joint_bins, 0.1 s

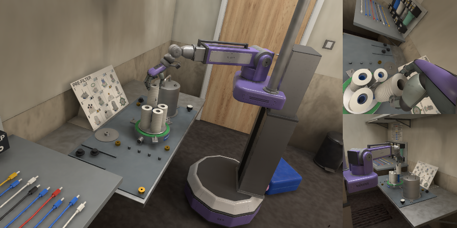R joints -26 90 38 8 -55 -15, 595 299 999, -1 -3 -100, 79 61 -2, 51, tips 15 13 122, 24 79 123, 6 80 123, -8 28 65, -17 31 57. Torso joints 706. Base. Camera 292 1534 1555, 13 -86 -49, -97 -22 14

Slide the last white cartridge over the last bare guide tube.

128 127 128 128 129 128 99 127 128 128 128 128 128 128 128 128 128 128 128 128 128 128 128 128 128 128
